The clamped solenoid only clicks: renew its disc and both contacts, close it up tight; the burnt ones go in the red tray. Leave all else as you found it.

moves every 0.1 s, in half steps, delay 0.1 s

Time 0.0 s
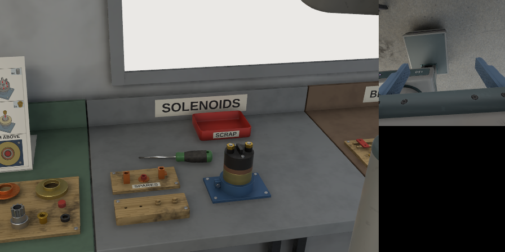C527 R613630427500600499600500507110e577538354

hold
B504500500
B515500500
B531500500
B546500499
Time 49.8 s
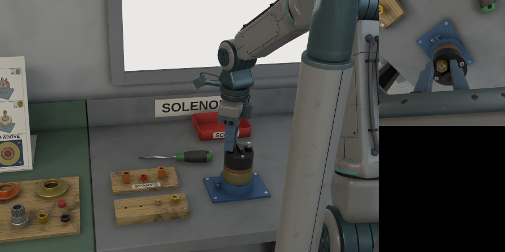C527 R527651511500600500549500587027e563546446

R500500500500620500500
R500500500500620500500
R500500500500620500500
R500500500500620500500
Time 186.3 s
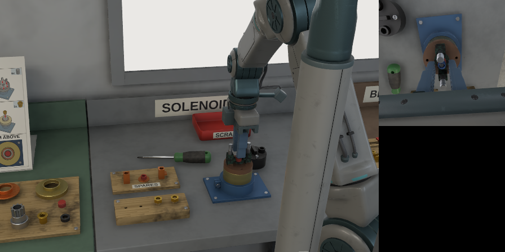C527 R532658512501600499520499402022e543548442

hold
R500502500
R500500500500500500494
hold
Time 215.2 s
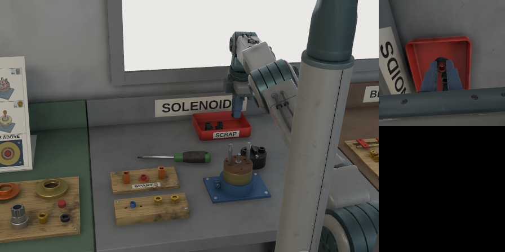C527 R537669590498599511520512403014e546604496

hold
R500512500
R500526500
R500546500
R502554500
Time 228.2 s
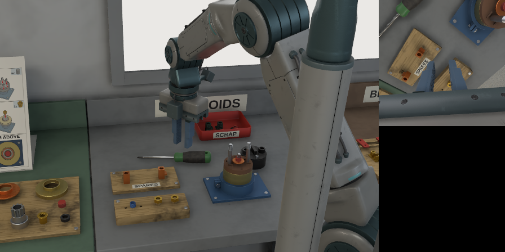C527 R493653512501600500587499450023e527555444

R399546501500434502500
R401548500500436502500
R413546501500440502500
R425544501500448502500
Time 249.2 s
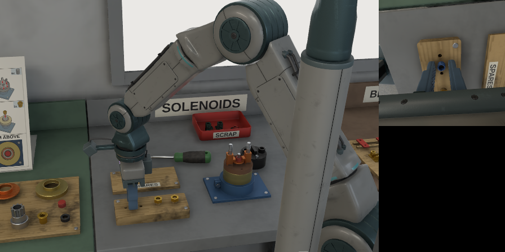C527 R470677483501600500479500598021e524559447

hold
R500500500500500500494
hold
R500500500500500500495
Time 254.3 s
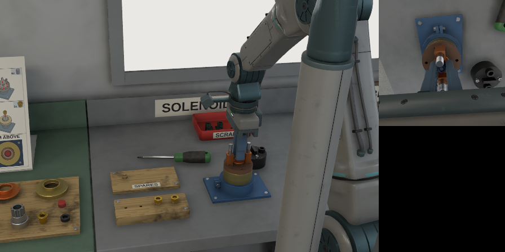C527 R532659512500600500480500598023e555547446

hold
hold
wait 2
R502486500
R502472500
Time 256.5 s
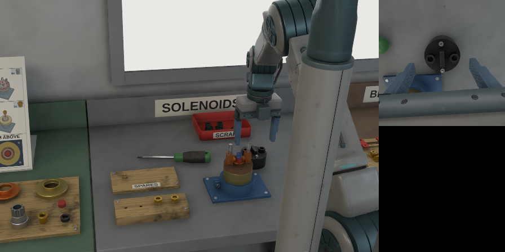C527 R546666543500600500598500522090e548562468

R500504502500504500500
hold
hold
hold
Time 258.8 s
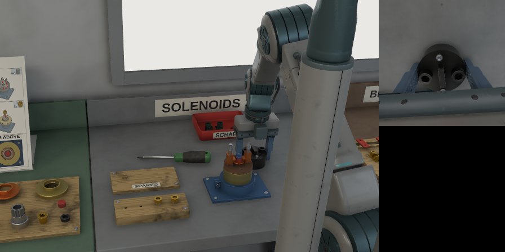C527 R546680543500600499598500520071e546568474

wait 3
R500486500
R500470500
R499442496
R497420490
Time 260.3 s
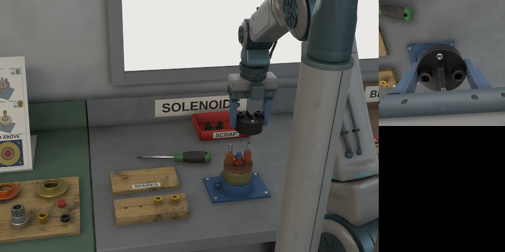C527 R536642519500600500598500520071e551546443

R473500439
R485506466
R494506485
R497504492
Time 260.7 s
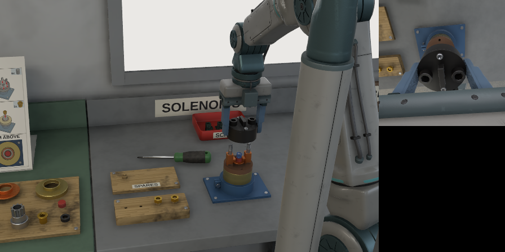C527 R533643512500600500598500520071e553544437

R497500496
hold
R500500500
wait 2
R500508500
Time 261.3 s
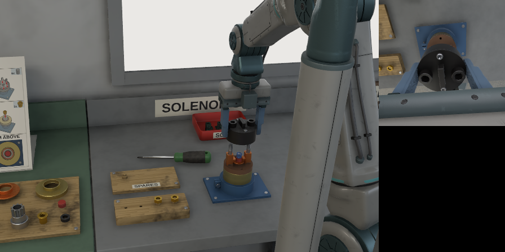C527 R532643512500600499598500520071e553544437

R500520500
R500536500
R500544500
R500540500e482508515
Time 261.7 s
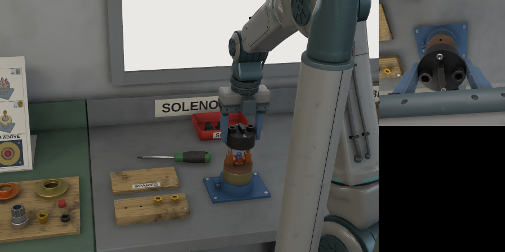C527 R532650512500600499598500520071e551545439

R500530500
R500520500
R500514500
R500512500
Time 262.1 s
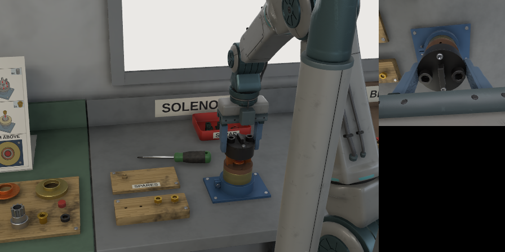C527 R532654512500600500598500520071e549546441

R500512498
R502508500
hold
hold
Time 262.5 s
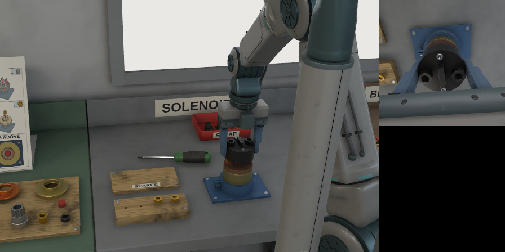C527 R532656512500600499598500520071e549546442

hold
R500506500
R500514500
R500520500
R500520500
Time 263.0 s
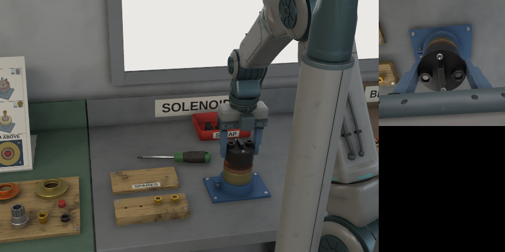C527 R532659512500600499598500520071e548547443

R500518500
R500516500
hold
hold
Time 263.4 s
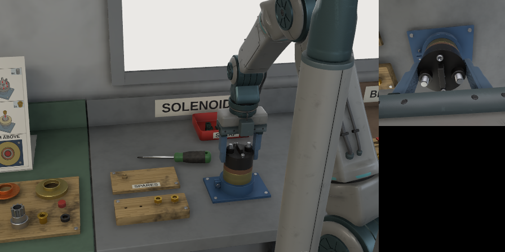C527 R532661512500600500598500520071e547548445

R500506498500500500519
hold
R500504500
hold
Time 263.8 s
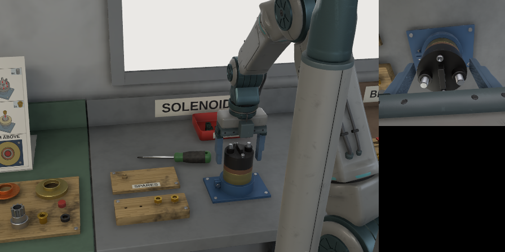C527 R532661512500600499598500520090e547548445

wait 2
R500488500
R500472500
R500450500
R500436500500498500496
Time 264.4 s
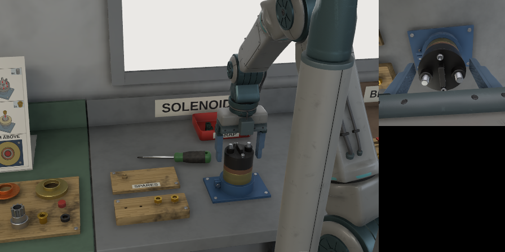C527 R532658512500600500598500520090e548547442

R499436504500492500500
R494448511500480500486
R478474531500460500500
R465496554500440500484
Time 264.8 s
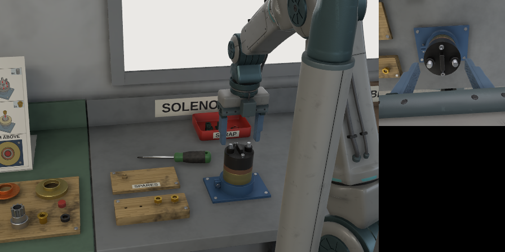C527 R531646514500600500594500534075e551545440

R452520574498420498500
R447534583500410500489
R445548583500404500500
R449552580500404502500
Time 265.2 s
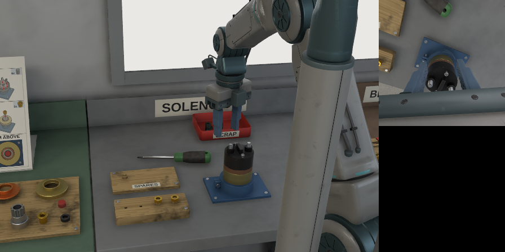C527 R522650528500600499566501575048e545554455

R456554571500410500500
R462552560502422502500
R473538538502446502500
R485524522502468502500
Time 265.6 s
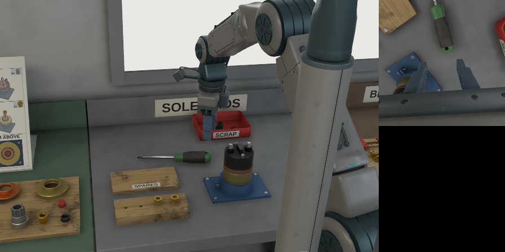C527 R513661541500600499513501599048e543565469

R494512511502484500500
R497506507500492500500
R498502502500496500500
hold
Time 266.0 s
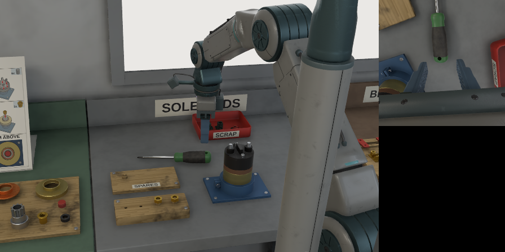C527 R512663544500600499502501600048e543567471

hold
hold
hold
R500512498500502500500e490502499
R497528496500504500500
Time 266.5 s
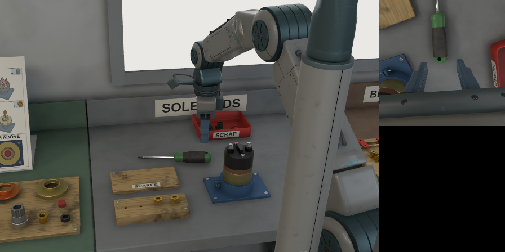C527 R512663544500600499502501600048e542567471

R495552497500504500500
R495566497500504500500
R498564498500504500500
R498552498
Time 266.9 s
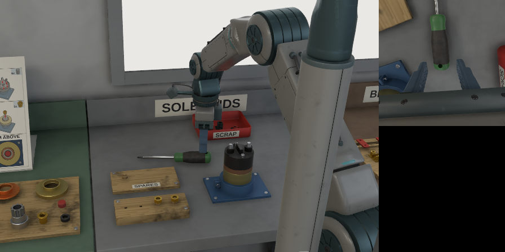C527 R511674543500600499505501600048e539571474

R500540500
R502532498
R500518500
hold
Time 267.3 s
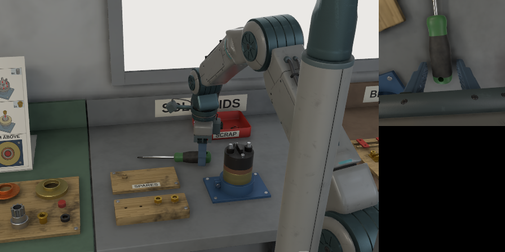C527 R511682543500600499505501600048e539574476

hold
R500500500500500500460
R502500500500500500460
R502500500500500500460
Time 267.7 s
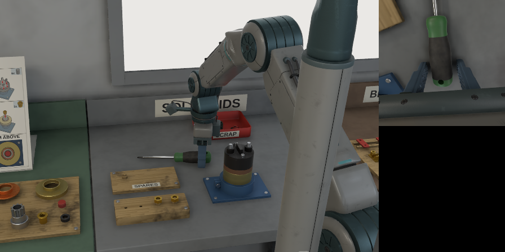C527 R511682543500600499505501600033e539574476

R502500500500500500490
R500500500500500500490
R500500500500500500490
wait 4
R500488500
R500474500
R500454500502498498500
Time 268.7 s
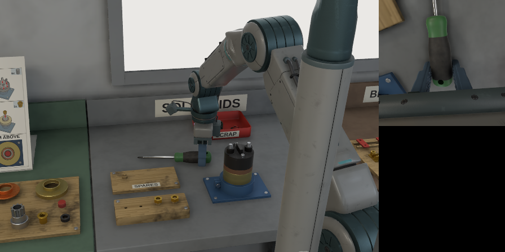C527 R511681543500600499505501600033e539573475

R502438500501494490500
R506420497500486472500
R510408497501478453500
R513398494505472441500
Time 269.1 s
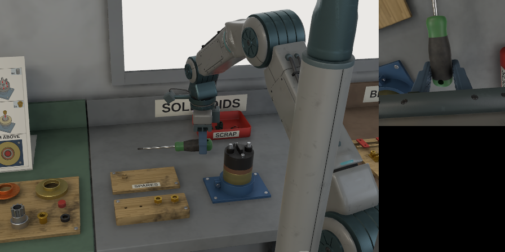C527 R512666542517598501496500600033e535569470

R517394493508468434500
R523400491510466432500
R523408491514466433500
R525424490519468435500
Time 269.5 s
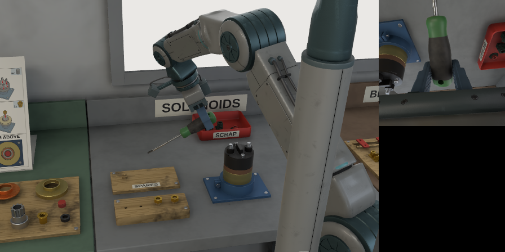C527 R516648541553584513476500597033e524567460

R523436491523468436500e451494441
R521454493525468438500e451500441
R517466493528468441500e451504444
R516480496530470445500e453510454
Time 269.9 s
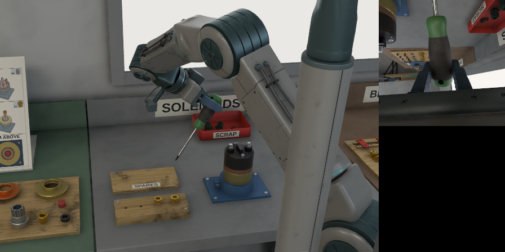C527 R520636540577552538455500590033e515567449

R512492496531472447500
R506506497530474455500
R502514498525478464500
R502518500515488480500
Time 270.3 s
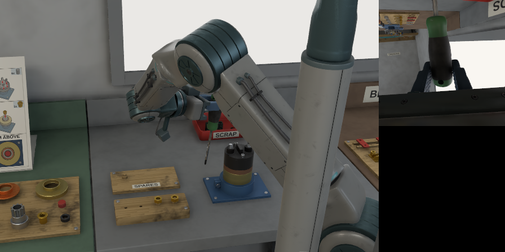C527 R522636539578511562438500578033e505572443

R502518500507496491500
R502512500
hold
hold
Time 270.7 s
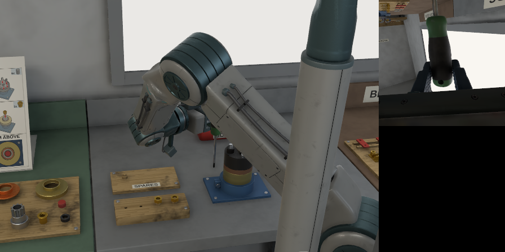C527 R522638539577506564436500577033e503574443

hold
R500508500498500500505
R498514498496500503500
R491518493488500512500
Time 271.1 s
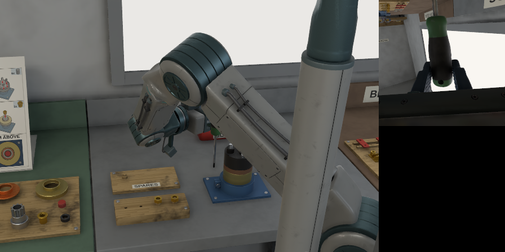C527 R522638539577506564436500577033e503575443

R480522485477500526500
R468530472464500542500
R461534467455500551505
R466536473448500558500
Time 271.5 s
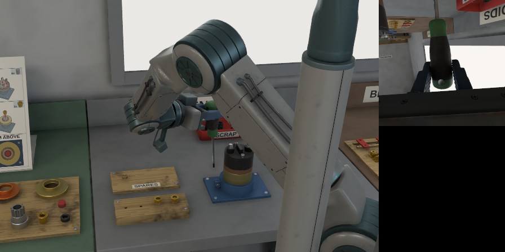C527 R515642533570541558436501577032e511565442

R480530485447500562505
R493522495447500564500
R505516503447500564500
R512512510447500564500
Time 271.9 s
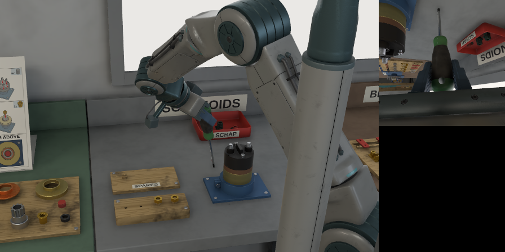C527 R514644532549578540436501577032e529556446

R516510516447500562500
R519510517450500560500
R517510518456500555500
R514510512466500543500
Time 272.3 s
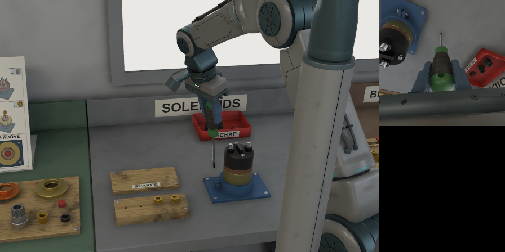C527 R518644535514599510436501577032e545554456

R509510509476500530500
R501510504488500516500
hold
hold
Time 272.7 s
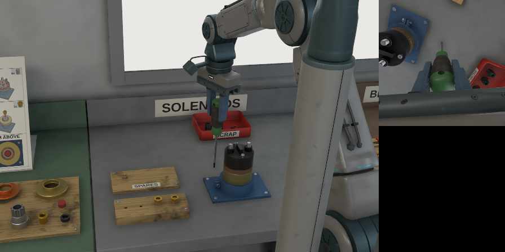C527 R519644536501600500436501577032e550556460

R498510500498498502490
R498510500
hold
hold
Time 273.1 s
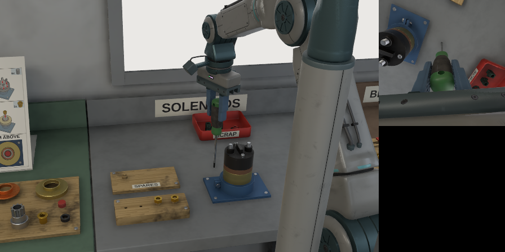C527 R519644536501600500436501577032e550556460

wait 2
R498498500
R498482498
R499448496
R505416493500498502500
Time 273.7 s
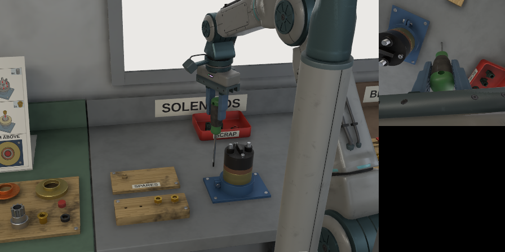C527 R519638536501600499436501577032e551555459

R510398486
R515394480500496500500
R525394466
R533402453500498500500
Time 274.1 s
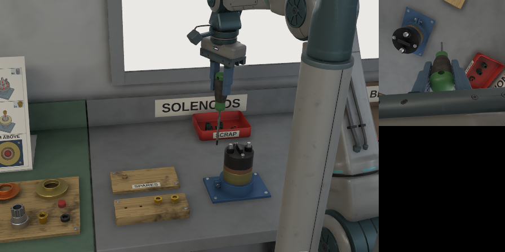C527 R521620532500600500434501575032e555549451

R542422443500498500500
R544444441500496500500
R533472453
R522490469
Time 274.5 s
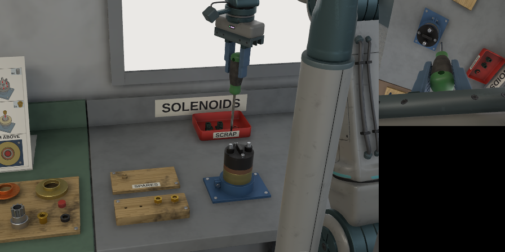C527 R529608521500600500433500574032e560543439

R512502484
R507502493
hold
hold
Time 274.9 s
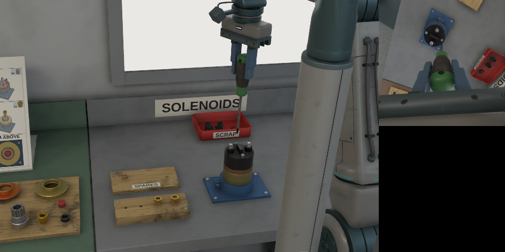C527 R531608519500600500433500574032e561542436

hold
R500510500500504500500
R500522500500510500500
R500532500500512500500
R498534500500510500500
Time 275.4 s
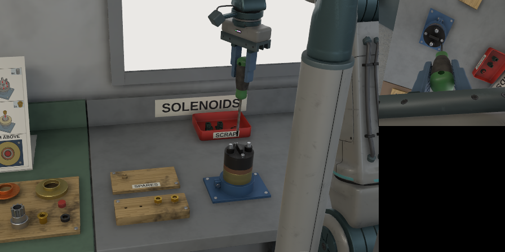C527 R531612519500600500437500577032e561542437

R500528500500506500500
R500520500
hold
R500506500
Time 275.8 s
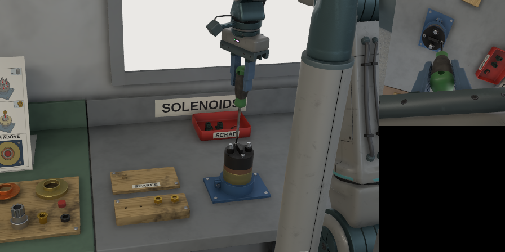C527 R531615519500600500439500579032e561543437

hold
hold
R500506500500532500500
R500506500500566500500
R500506500500596500500
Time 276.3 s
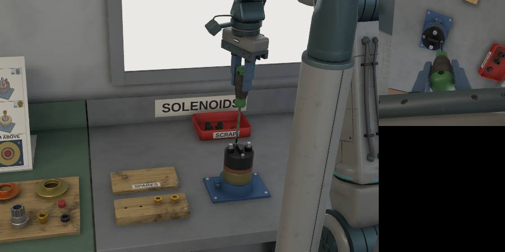C527 R531615519500600500456500590032e560543437

R500506502498610500500
R500506500498618500500
R500506500500622500500
R500506498500622500500e485500494
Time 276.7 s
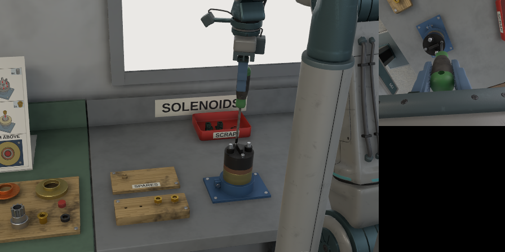C527 R531615519500600500542500591032e559543437

R500506500500622500500
R498506500500620500500
R500506500500622500500
R500506500500622500500
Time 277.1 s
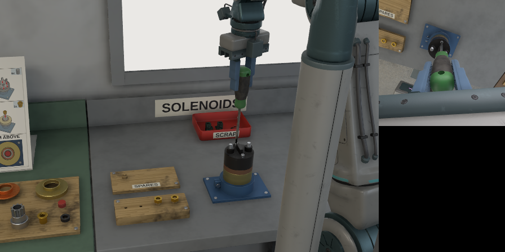C527 R531616518500600500595500530032e557543436

R500506500500622500500
R498506500500620500500
R500506500500622500500
R500506502500622500500
